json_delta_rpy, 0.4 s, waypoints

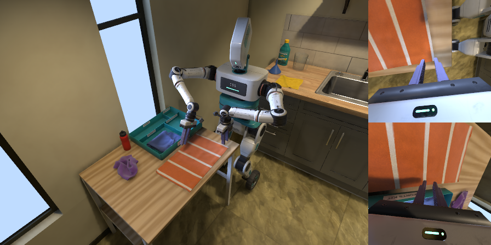R 571 -111 85, 48 0 -88, 88 0 48, 22. L 376 98 74, -5 0 -100, -100 -2 5, 30. Base. Camera 1356 675 1132, -56 -55 -62, -65 75 -7

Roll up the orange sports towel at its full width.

{"right": {"position": {"x": -79.4, "y": -0.1, "z": -4.1}, "rotation": {"roll": -0.3, "pitch": 10.1, "yaw": 1.2}, "grip": 0.31}, "left": {"position": {"x": -1.3, "y": -8.8, "z": -4.1}, "rotation": {"roll": 0.2, "pitch": -1.3, "yaw": 0.9}, "grip": 0.33}}
